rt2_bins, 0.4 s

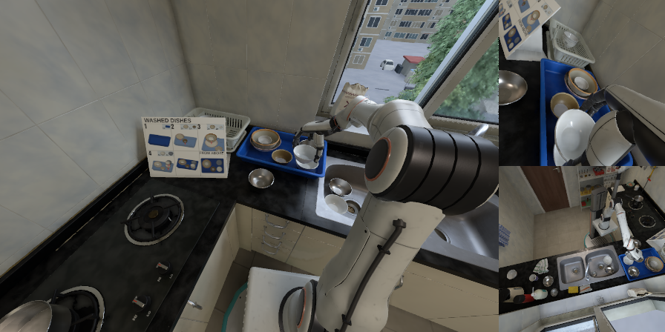R 674 -26 956, -1 1 -100, 77 64 0, 109, tips 21 2 177, 34 132 179, 9 131 178, -15 61 79, -31 59 72. Base. Camera 22 167 1480, 70 9 -71, 13 -99 0

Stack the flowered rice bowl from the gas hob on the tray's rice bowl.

0 140 111 127 127 128 120 79 128 128 128 128 128 128 128 128 128 128 128 128 128 128 128 128 128 128
